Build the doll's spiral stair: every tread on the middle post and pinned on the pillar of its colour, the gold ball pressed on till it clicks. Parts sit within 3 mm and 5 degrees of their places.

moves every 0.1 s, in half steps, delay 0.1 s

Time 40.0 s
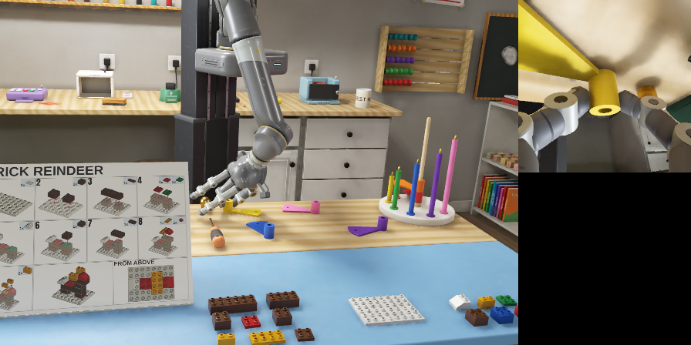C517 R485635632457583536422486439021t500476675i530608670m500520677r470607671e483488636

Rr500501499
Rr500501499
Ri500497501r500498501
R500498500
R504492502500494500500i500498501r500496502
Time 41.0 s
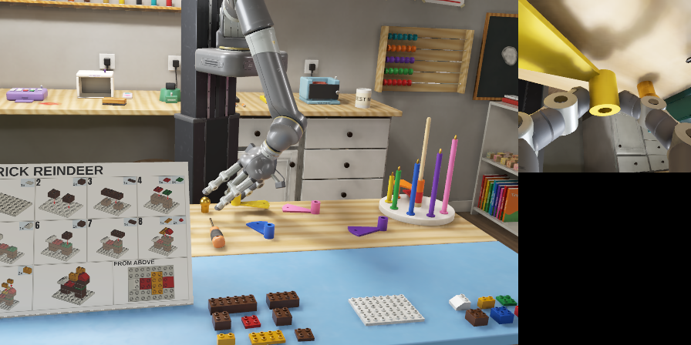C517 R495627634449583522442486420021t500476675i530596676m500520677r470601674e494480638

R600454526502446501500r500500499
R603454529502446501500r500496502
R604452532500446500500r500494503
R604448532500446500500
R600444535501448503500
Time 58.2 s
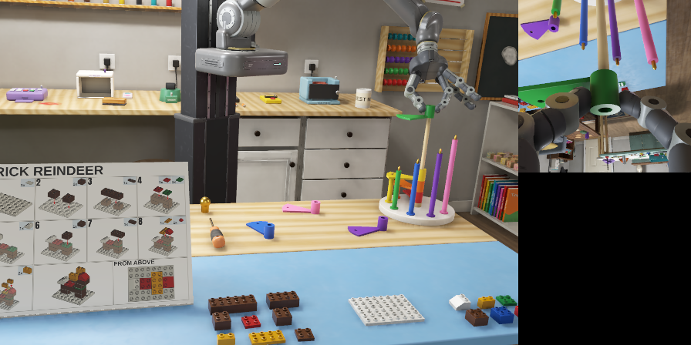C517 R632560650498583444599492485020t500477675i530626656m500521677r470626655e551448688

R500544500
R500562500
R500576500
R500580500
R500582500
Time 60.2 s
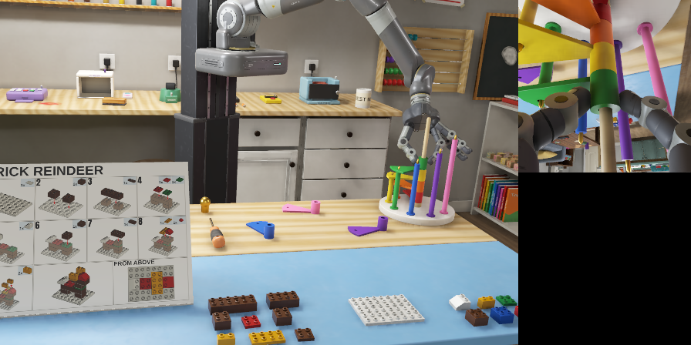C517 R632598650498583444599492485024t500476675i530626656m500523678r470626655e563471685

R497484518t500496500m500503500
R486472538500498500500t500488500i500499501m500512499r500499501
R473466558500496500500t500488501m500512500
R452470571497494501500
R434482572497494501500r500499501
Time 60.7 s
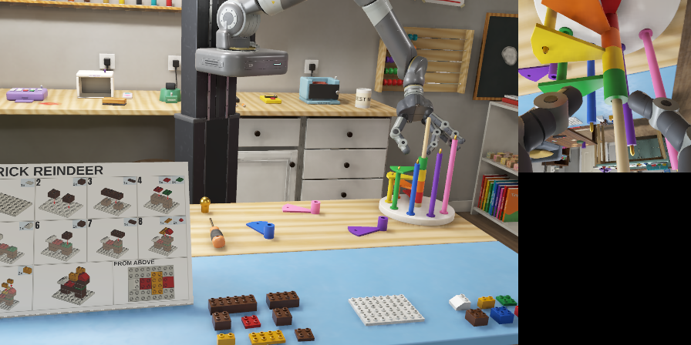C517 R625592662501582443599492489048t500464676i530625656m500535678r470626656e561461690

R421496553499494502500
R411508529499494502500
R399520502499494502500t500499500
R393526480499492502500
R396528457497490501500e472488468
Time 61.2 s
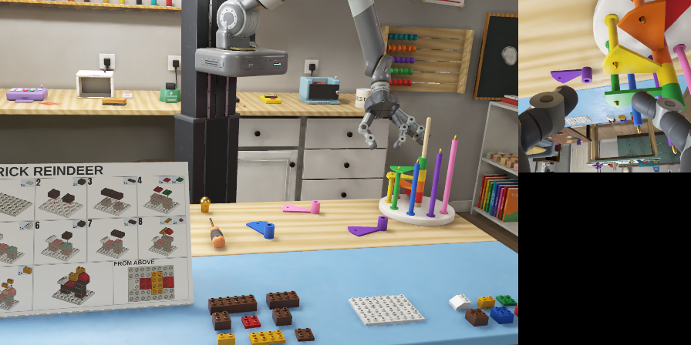C517 R600594668505581442600492497051t500462676i530625656m500536678r470625657e555450692

R398530443497490501500e472498455
R405532433499492502500e469504450
R409530428499492502500e467510444
R411530424497492501500e463514438
R411530422498492499500e456518431
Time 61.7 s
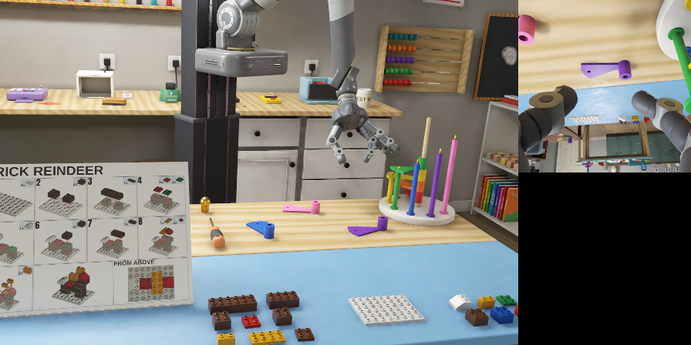C517 R575603649509580441600493506051t500462676i530625657m500536678r470625657e546452678

R414530421498492499500e449522428
R415528420498490499500e440524428
R414530421498490499500e434526430
R414528421498492499500e429526432
R414528421497492501500e423528436
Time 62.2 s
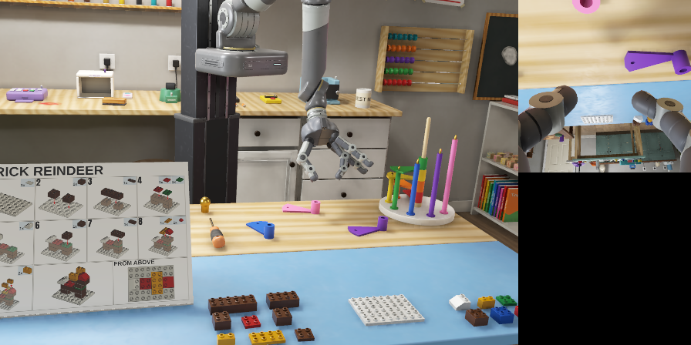C517 R553610630514579441599493513051t500462676i530625657m500536678r470625657e533457662

R414530421497492501500e419530441
R411532424498492499500
R409530428498492499500
R410532431498492499500e412532457
R413536434498492499500
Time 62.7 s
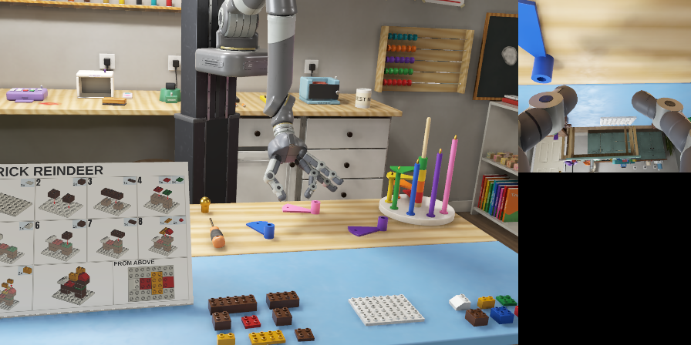C517 R527620607519578440597493522051t500462676i530625657m500536678r470625657e507467645

R421536442498494499500
R437534455499494497500
R460528467
R481520479
R496510489
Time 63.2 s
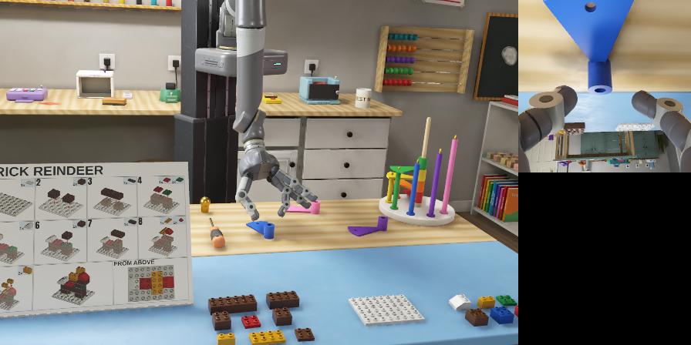C517 R512628595522577440596492526051t500462676i530625657m500536678r470625657e493476639

hold
hold
R503508493t500505500m500496500
R506520485m500495500
R508524482t500505500m500495500e501524494
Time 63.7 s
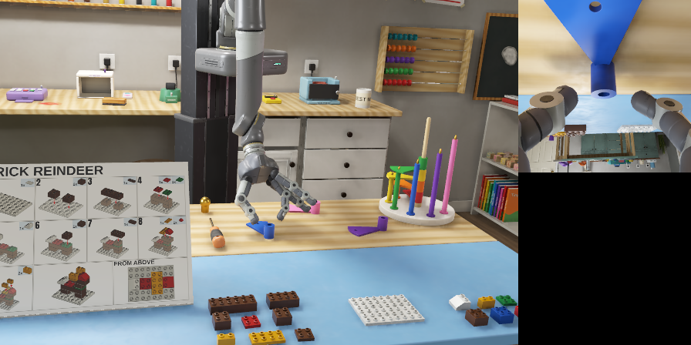C517 R513631594522577440596493526046t500465676i530625657m500534678r470625657e494479638

R506522481t500505500m500495500e502522494
R504518486t500505500m500495500e506518496
R504510491t500505500m500495500e499510497
Rt500505500m500495500
R500500500t500505500m500495500
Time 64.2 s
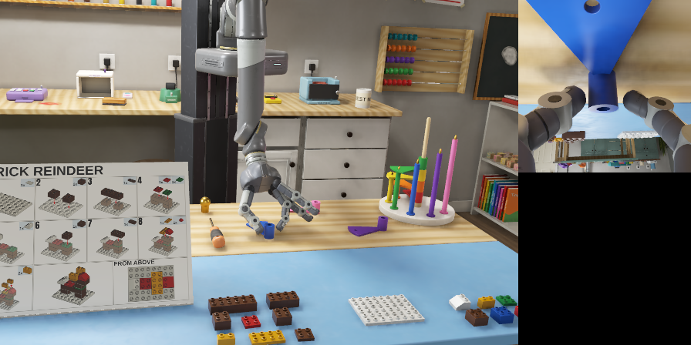C517 R514635590522577440596493526032t500471676i530625657m500527678r470625657e494483637

Rt500505500m500495500
Rt500505500m500495500
Rt500505500m500495500
Rt500504499i500499501m500494498r500499501
Rt500510496i500494505m500483493r500494505
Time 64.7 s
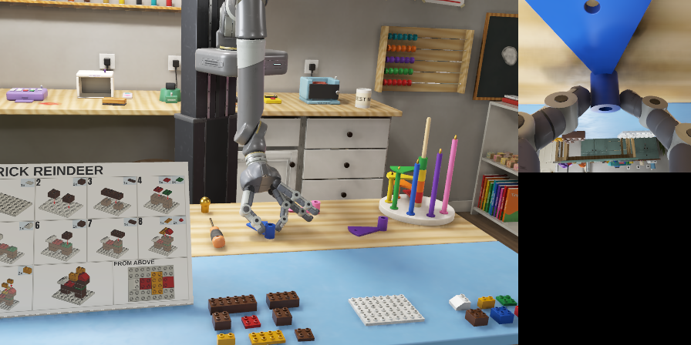C517 R514635590522577440596493526024t500476676i530625657m500523679r470625657e494483637

Rt500517493i500493506m500473488r500493506
Rt500518492i500493506m500472488r500493506
Rt500519492i500492506r500492506
R502498501i500492506r500492506
R506490502500498500500i500492506r500492506
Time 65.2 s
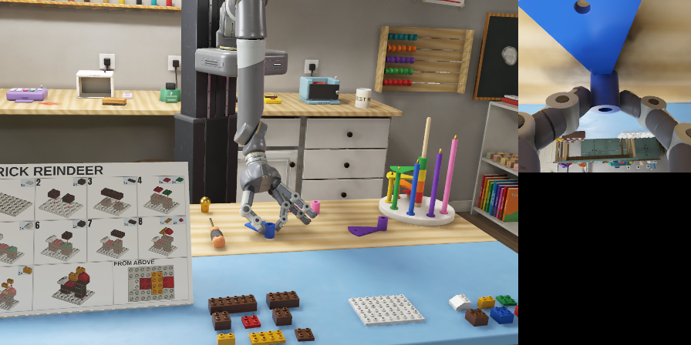C517 R514635590522577440596493526020t500477675i530614666m500521677r470614666e494483637

R510478507499494502500i500492505r500492505
R528466516499486502500i500492505r500492505
R549456528500476500500
R568448538502466501500i500493504r500494503
R581444544502456501500e506446520
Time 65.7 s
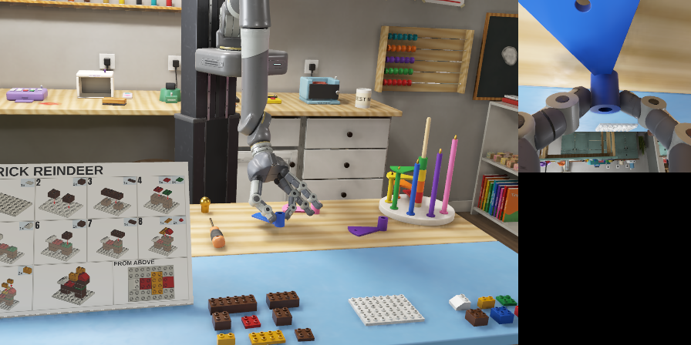C517 R524625596531578445590494542020t500477675i530604672m500521677r470603672e497472641

R589444547500452500500r500495502e500448520
R589444547501450498500i500497501r500495502e501448522
R591440546503446499500e498446525
R588440543502446501500i500498501r500496502e490450524
R580442537500450500500i500496501e479460519
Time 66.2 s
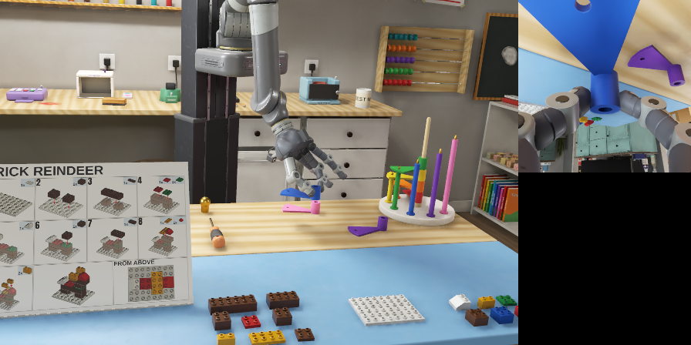C517 R549609609553578466561494579020t500477675i530598675m500521677r470596675e498458647

R575444533501452498500e464470513
R568448529501456498500e459478509
R560452524500462500500e471482507
R554456521500466500500e503480512
R557454520500466500500e544472525
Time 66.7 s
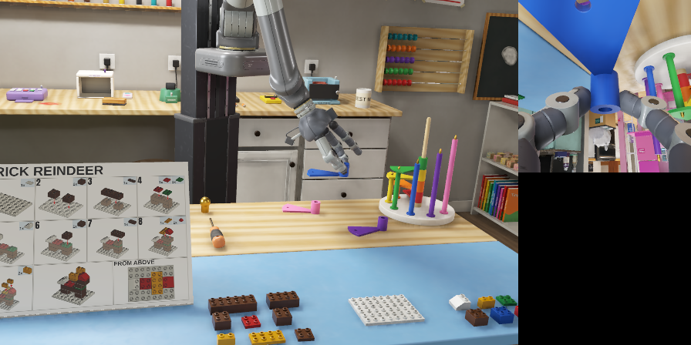C517 R567595618562578488526495596020t500477675i530594676m500521677r470594677e493451651

R567450527502460501500e568470534
R574440530502454501500e571470537
R580434532500450500500e570476539
R585432535500446500500e567484536
R593432538500446500500e563492531
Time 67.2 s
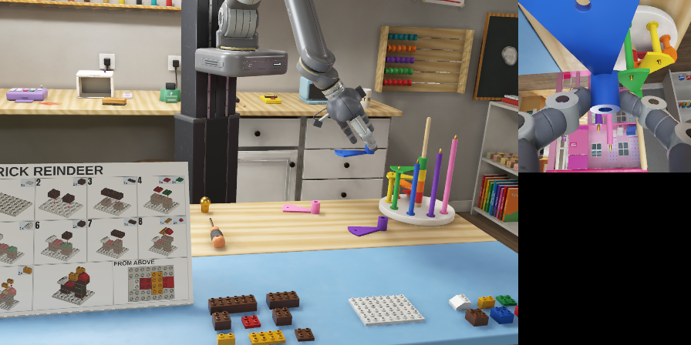C517 R588578627561578515482494598020t500477675i530594676m500521677r470594677e512443661

R594432539500448500500e557500525
R594436540500450500500e560508522
R595440541500452500500e564518519
R598446545500452500500e562528514
R598452545500454500500e558538508
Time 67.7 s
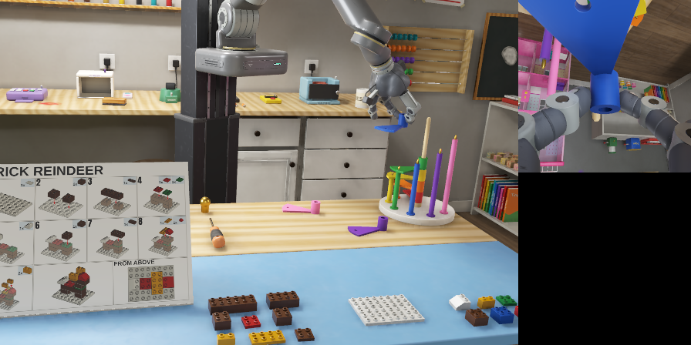C517 R614561639546579541439494579020t500477675i530594676m500521677r470594677e528446667

R587462540500462500500
R570476535500470500500
R550490526501480498500
R530502515501488498500
R513504506
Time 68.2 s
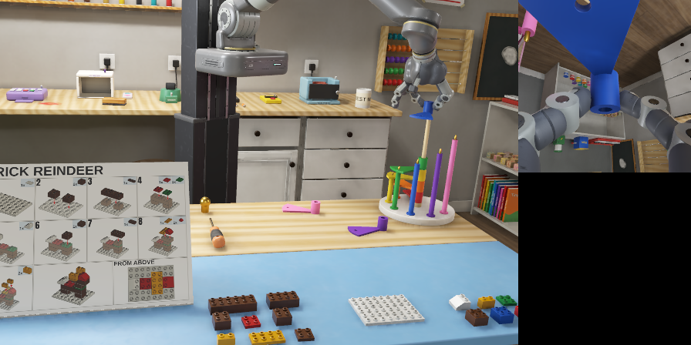C517 R631556647534579552421494560020t500477675i530594676m500521677r470594677e540456668

hold
hold
hold
R500504500498502499500
R498508499497504501500
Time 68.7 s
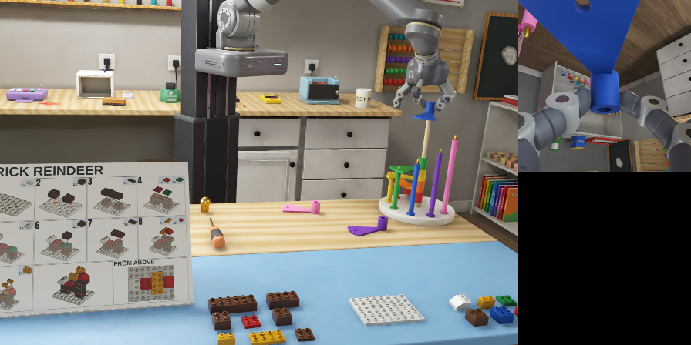C517 R631556647534579551421495561020t500477675i530594676m500521677r470594677e540456668

R497510501
R499510502
R502510501
R500510500
R500510500
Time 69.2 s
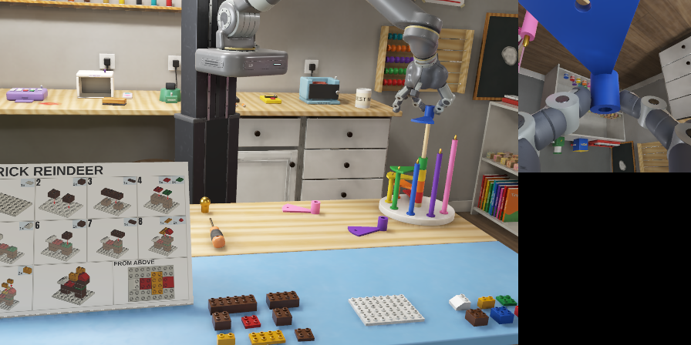C517 R631559647534579551421495562020t500477675i530594676m500521677r470594677e541457668

R500506500
hold
hold
R500512500
R500526500499500502500
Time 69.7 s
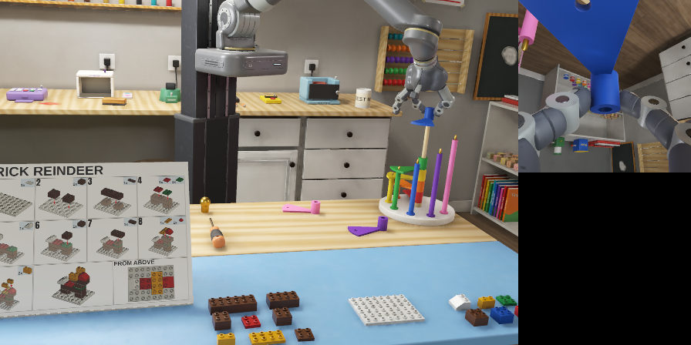C517 R631561647534579550422495562020t500477675i530594676m500521677r470594677e541458668

R502538501
R501544503
R499556502
R500566500
R500570500e512540488
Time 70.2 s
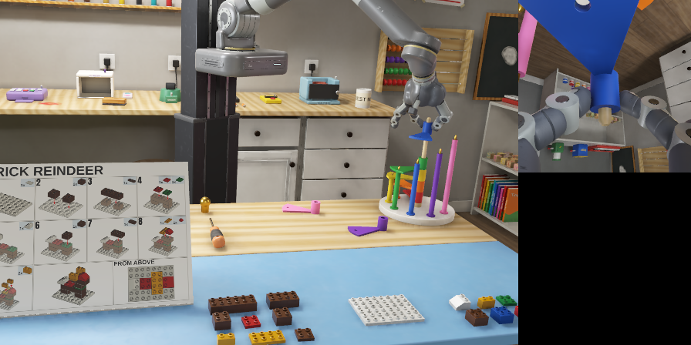C517 R631575648534579551421494562020t500477675i530594676m500521677r470594677e545466666

R500566500e509538489
R498550499e505530489
R500534500e504520495
R500524500e503514497
R500520500e503514497
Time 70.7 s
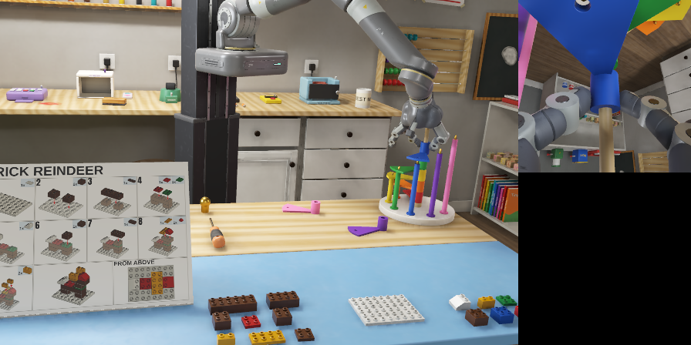C517 R631588648534579550421494562020t500477675i530594676m500521677r470594677e547474663

R498512499e501506498
Re499498502
R500498500497500501500
hold
hold
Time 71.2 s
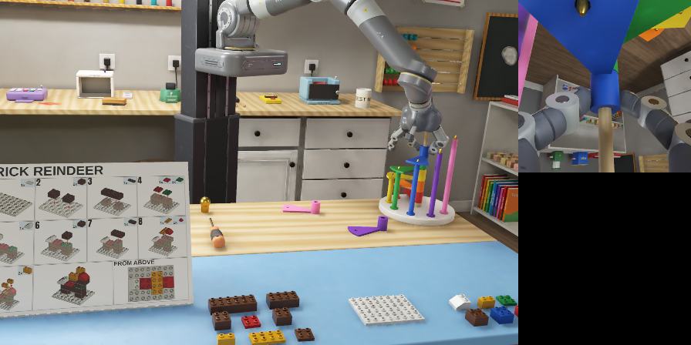C517 R631589648533580550422494562020t500477675i530594676m500521677r470594677e547475663

R498500499t500514495m500479493
R498498499t500505498m500493498
R498496499t500499500m500501500
R498496499t500498500m500502500
R493490495500502500500t500497500m500502500
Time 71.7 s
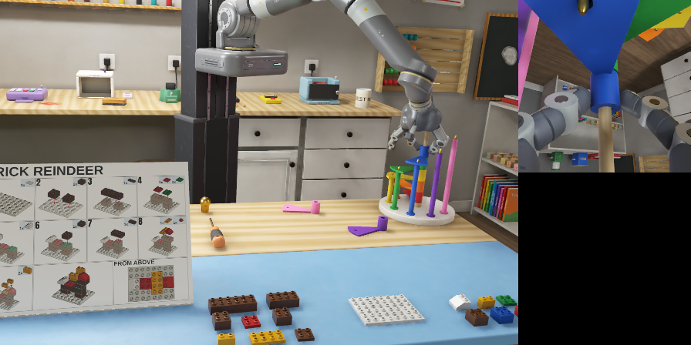C517 R631589647533580550422494562024t500476676i530594676m500523678r470594677e547474663

R487482490500504500500t500496500m500503500
R469468482497510501500t500487500i500514493m500512500r500515492
R452460475495516502500i500517491r500517491
R437464469494524504500i500521488m500509500r500517490
R429482463493530506500i500515490r500516489e455438504
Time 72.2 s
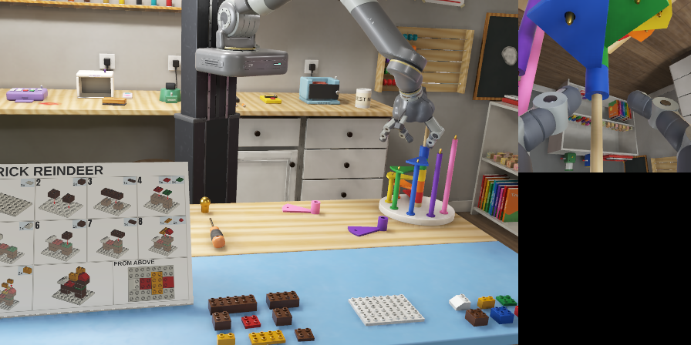C517 R621581642538582542430496572048t500463676i530611668m500534678r470610668e540461665

R428510449492532508500i500512491m500502500r500513490
R432534440492536509500i500508493r500510492
R442558433492538509500i500506495
R450572430492536509500r500504496
R451584431492536509500r500502498
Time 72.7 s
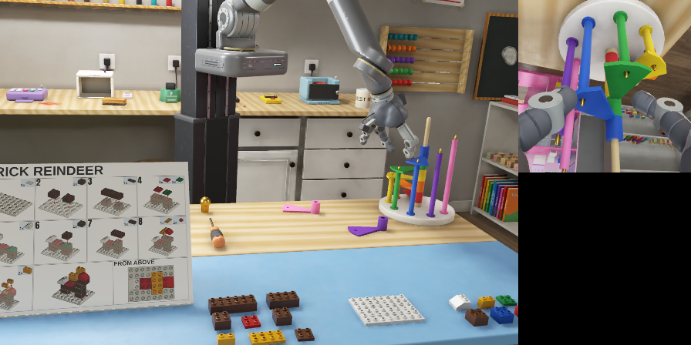C517 R604592625542588522458497591051t500462676i530625657m500536678r470623658e534458662

R456590440493536510500
R459596449493534510500r500503497
R463598460493532510500e507556475
R470592474494526508500
R481580488496520505500
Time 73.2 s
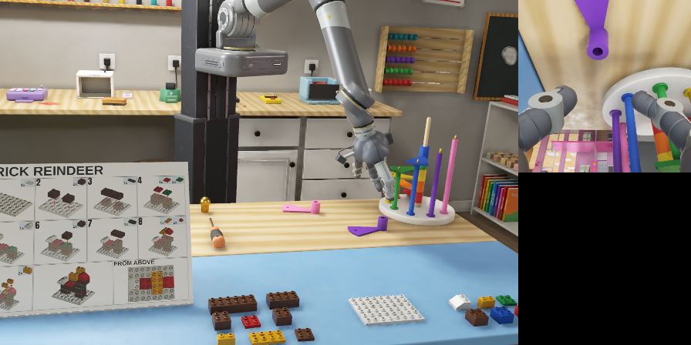C517 R593618611539592505488499599052t500462676i530625657m500536678r470622659e536473655

R493558495498512504500
R503534499
R504516500
hold
hold
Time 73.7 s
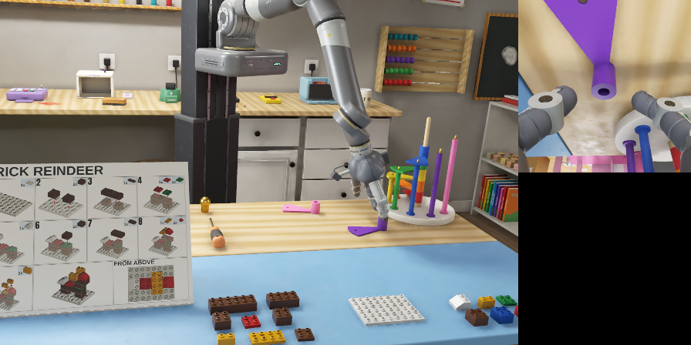C517 R592627610537593503493500600052t500462676i530625657m500536678r470622659e537480654

hold
R506510502t500505500m500495500r500503497
R510522502
R513530501t500505500m500495500
R513528499498500499500t500505500m500495500r500503497
R508522501t500505500m500495500
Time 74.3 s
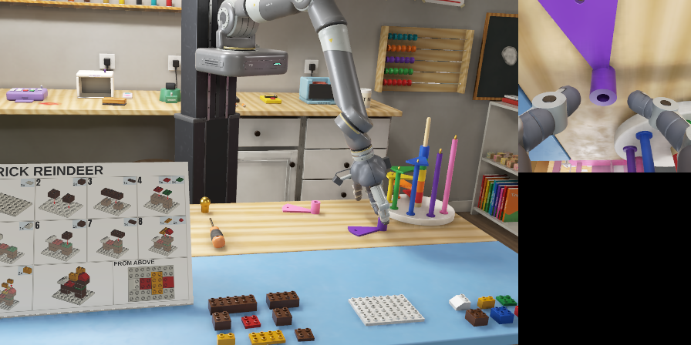C517 R594632611537593503493500600042t500466676i530625657m500531678r470621660e539485654

R504512500t500505500m500495500
R502506501t500505500m500495500
Rt500505500m500495500
Rt500505500m500495500
Rt500505500m500495500
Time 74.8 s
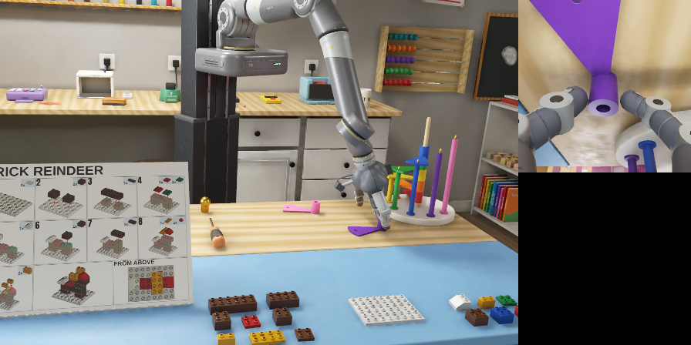C517 R595634611538593502493500600029t500472676i530625657m500525678r470621660e540487653

Rt500505500m500495500
Rt500503499m500495498
Rt500509497i500494505m500485494r500501499
Rt500516494i500493506m500475489r500497503
Rt500518493i500493506m500473488r500493505
